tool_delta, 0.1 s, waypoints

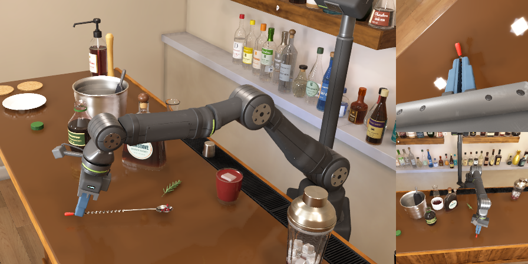R -258 713 984, -32 95 -4, -14 0 99, 4. Camera 747, 2 44 90, 100 -4 0

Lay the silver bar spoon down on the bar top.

R496500514500500500496
